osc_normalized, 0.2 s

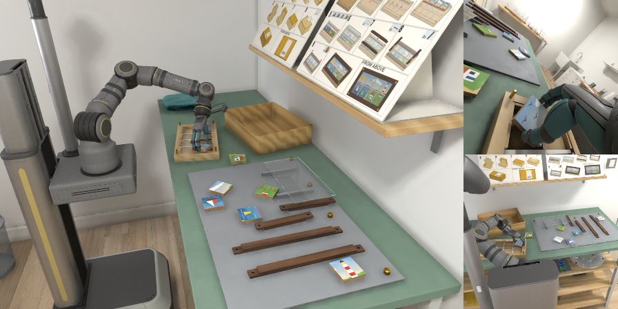R 436 -22 42, 3 -19 -98, -60 -79 14, 53, tips 13 5 105, 17 71 105, 3 71 105. Base. Camera 276 -1254 631, 19 87 -45, 97 -23 -3

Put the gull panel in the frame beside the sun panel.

[0.009, 0.038, 0.116, 0.011, -0.005, 0.041, 0.05, 0.000, 0.000, 0.000, 0.000, 0.000, 0.000, 0.000, 0.000, 0.000, 0.000, 0.000, 0.000]
